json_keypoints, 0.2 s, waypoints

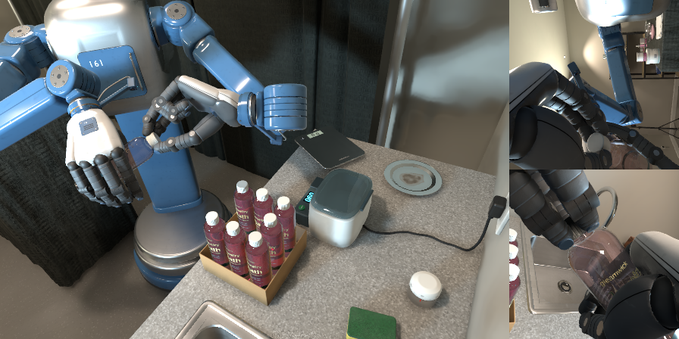R 760 102 271, 25 14 -96, 94 18 28, 0, tips 22 57 175, 30 71 177, 7 66 176, -17 70 173, -39 72 154. L 725 185 375, 14 -91 -40, 86 31 -41, 18, tips 22 -47 176, 34 -85 178, 9 -87 178, -14 -58 85, -30 -57 77. Camera 1330 310 749, -76 9 -64, 19 98 -10
{"right": {"points": [729.3, 85.0, 385.8, 750.1, 100.6, 268.2, 769.0, 104.2, 273.7], "thumb": [21.9, 56.5, 174.9], "index": [29.7, 70.7, 176.6], "middle": [6.6, 65.7, 176.0], "ring": [-17.5, 70.3, 172.8], "little": [-38.6, 71.9, 153.7]}, "left": {"points": [707.8, 294.1, 422.8, 741.1, 191.2, 367.4, 708.6, 179.3, 383.1], "thumb": [21.7, -46.9, 176.1], "index": [33.8, -85.1, 177.7], "middle": [9.1, -87.3, 178.2], "ring": [-13.6, -57.5, 85.0], "little": [-30.1, -57.4, 76.7]}}

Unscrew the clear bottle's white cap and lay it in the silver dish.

{"right": {"points": [728.3, 85.4, 385.8, 749.6, 100.9, 268.3, 768.4, 104.6, 273.9], "thumb": [24.9, 74.9, 168.5], "index": [28.2, 55.4, 169.7], "middle": [6.2, 62.3, 173.9], "ring": [-17.5, 70.2, 172.8], "little": [-38.2, 69.8, 153.3]}, "left": {"points": [706.9, 294.8, 421.5, 731.3, 190.1, 366.9, 717.6, 181.2, 382.5], "thumb": [23.6, -71.8, 167.1], "index": [31.8, -74.1, 173.2], "middle": [8.1, -72.8, 171.7], "ring": [-14.1, -58.5, 80.9], "little": [-29.8, -58.1, 74.5]}}
